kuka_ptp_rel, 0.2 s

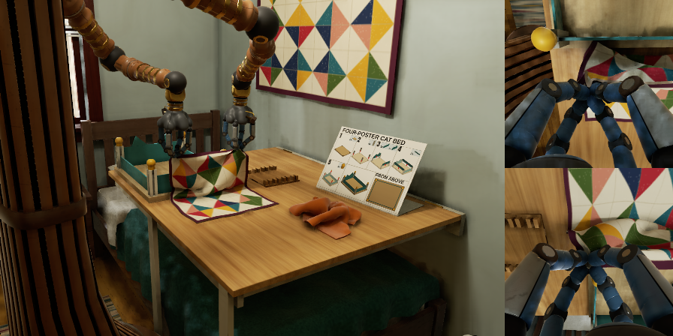R joints 19 73 -115 76 80 -57 -60, 701 -7 205, 2 9 -100, -55 83 7, 9, tips 0 -15 175, 13 -1 174, 0 14 174, -14 -1 174. L joints 38 54 -119 116 44 -90 -58, 425 51 206, 2 10 -99, 84 54 7, 5, tips 0 14 175, 10 -1 173, 0 -10 173, -6 2 170. Torso joints 671. Base. Camera -493 -1335 645, 67 69 -29, 72 -69 2

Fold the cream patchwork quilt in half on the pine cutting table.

R: PTP_REL {A1 2.88, A2 -1.70, A3 -1.07, A4 -0.06, A5 -0.66, A6 4.05, A7 -2.48}
R: GRIP(0.0)
L: PTP_REL {A1 -4.96, A2 -1.90, A3 0.95, A4 -4.51, A5 -1.23, A6 -1.45, A7 1.33}
L: GRIP(0.0)
